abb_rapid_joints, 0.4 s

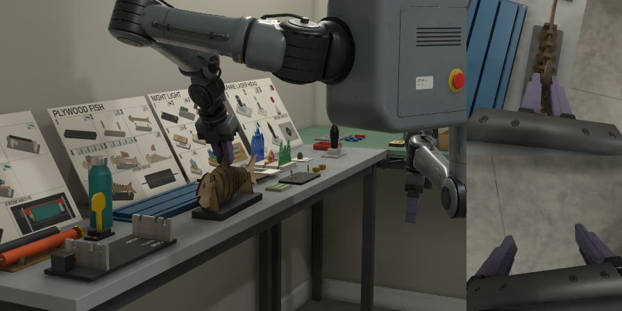R joints -10 -4 29 118 15 -103 99, 324 -431 812, 9 -1 -100, 60 -80 6, 94. L joints 106 39 -117 111 -40 0 -79, 511 76 996, 24 -44 -87, -87 -49 1, 15. Torso joints 516. Base. Camera -1063 1220 1321, 79 -59 -16, -60 -80 -1
T_ROB_R: MoveAbsJ [-9.8,-3.7,29.4,118.1,15.1,-103.5,98.9], vmax, fine, tool0;
T_ROB_R: g_MoveTo 94.0;
T_ROB_L: MoveAbsJ [105.7,38.8,-117.4,111.1,-40.1,0.1,-78.7], vmax, fine, tool0;
T_ROB_L: g_MoveTo 15.5;
Set_torso [515.8];
Set_base [0.0,0.0,0.0];

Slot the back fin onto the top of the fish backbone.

T_ROB_R: MoveAbsJ [-9.8,-3.8,29.4,118.0,15.1,-103.3,98.9], vmax, fine, tool0;
T_ROB_L: MoveAbsJ [108.9,39.1,-116.9,112.1,-41.7,2.3,-76.9], vmax, fine, tool0;
T_ROB_L: g_MoveTo 25.5;
Set_torso [516.6];
Set_base [0.0,-0.1,0.0];
